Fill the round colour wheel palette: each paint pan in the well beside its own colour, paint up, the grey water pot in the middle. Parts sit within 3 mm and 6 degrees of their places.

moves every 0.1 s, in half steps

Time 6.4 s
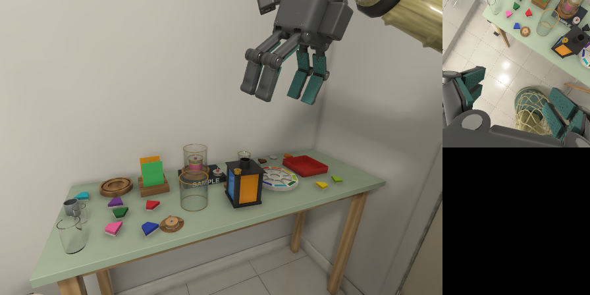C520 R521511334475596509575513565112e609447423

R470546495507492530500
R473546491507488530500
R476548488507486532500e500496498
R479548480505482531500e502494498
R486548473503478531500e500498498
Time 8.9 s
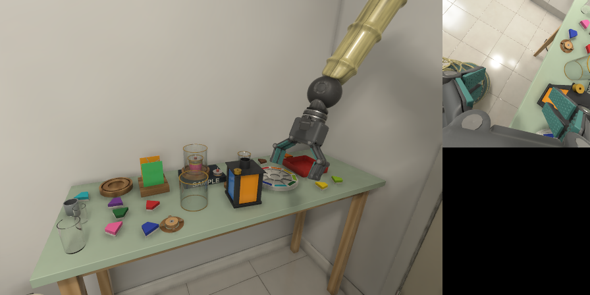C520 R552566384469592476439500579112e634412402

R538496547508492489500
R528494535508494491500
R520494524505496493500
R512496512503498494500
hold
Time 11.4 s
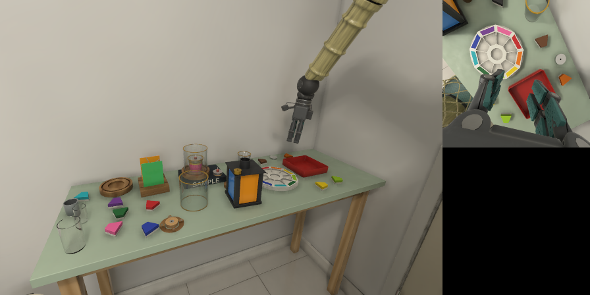C520 R586571482491600503546501589057e622421406

R536530622497548491500e455570551
R536536620497546493500e459576558
R537544616497542493500
R533552611497538493500
R529564599497530495500
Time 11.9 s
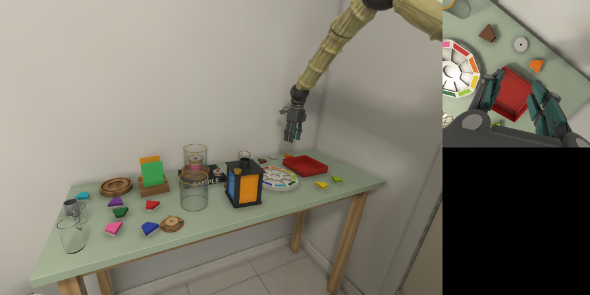C520 R595582515499600500577501564057e614443424

R526574584498522498500
R518574558
R508568534502504500500e497560538
R502554514
R499540504
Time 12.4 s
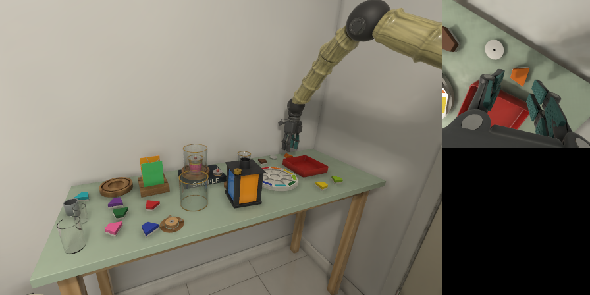C520 R599599526500600499582501558057e613462438

R500520498
R498506498
hold
hold
hold
hold
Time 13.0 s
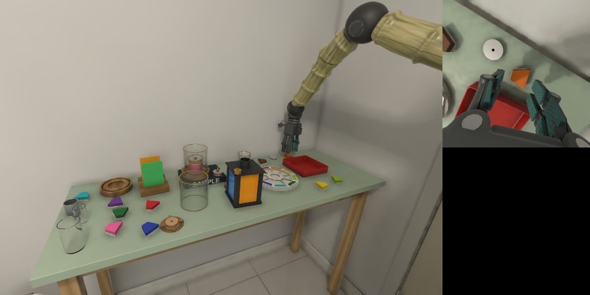C520 R599602526500600500582500558057e613463439

R504512499
R507524497
R507532497
R505534497
R502526498
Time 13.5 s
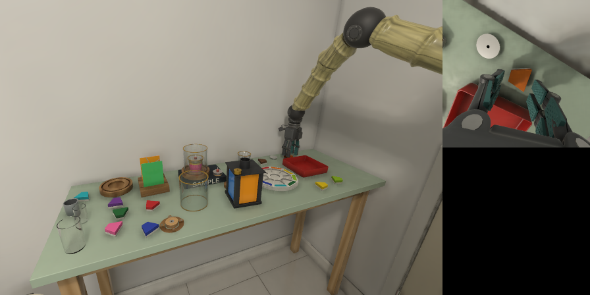C520 R600609526500600500581501558057e614467441

R500516500
R500508500
hold
hold
R500498498500500500474
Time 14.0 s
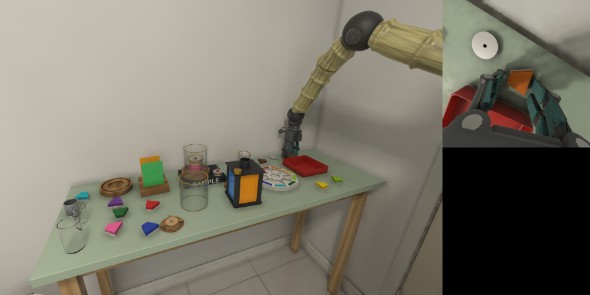C520 R600611526500600500581500558057e614468442

hold
R500500500
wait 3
R500500500500500500493
R500500500500500500504
hold
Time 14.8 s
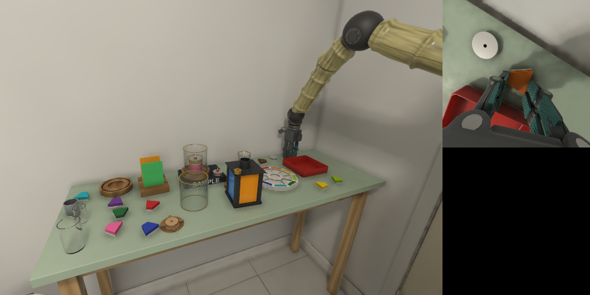C520 R600611526499600500581501558037e614468442

hold
hold
hold
R500486498
R500466498
R498442498e494466477
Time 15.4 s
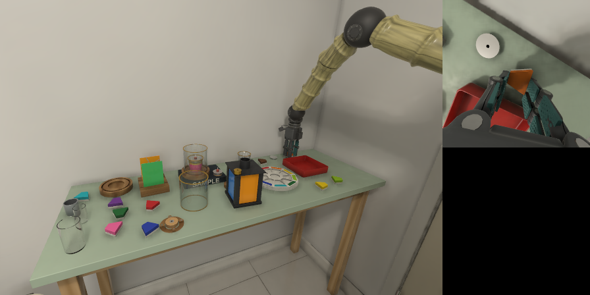C520 R600606526499600500582501558037e614466441

R495428493500498498500e493456468
R479430468500490498500e495444461
R465442443500482500500e489440449
R456460425500474500500e483448446
R450478416498468500500e483458448
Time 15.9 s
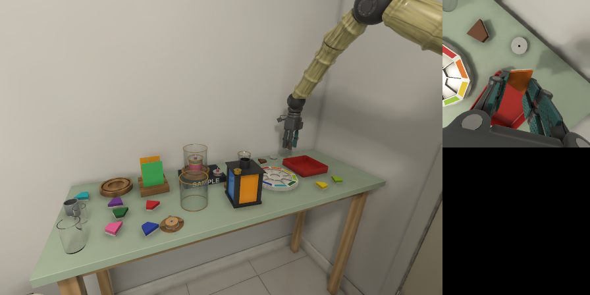C520 R592591512500600501571500570037e611451429

R450490416498466500500
R453496421498466500500
R451500420498466500500
R451504418500466500500
R451510418500468500500
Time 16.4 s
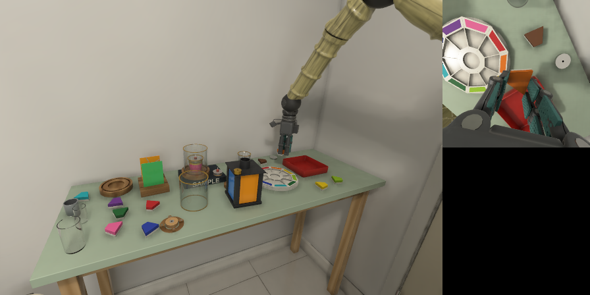C520 R579591490500600501544499590037e607443417

R455516421498472500500e480492466
R464526437498480500500e478504476
R473534455500488500500e481512491
R484534477500494502500e487516502
R493526491e492516509
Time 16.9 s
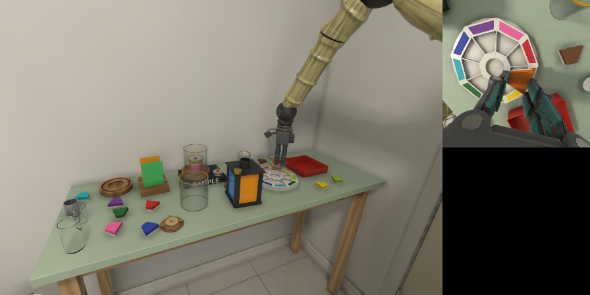C520 R571599477500600500531500595037e602444412

R500514498e499510508
R500504500500500500500e501502504
hold
hold
R502500498
R504504499
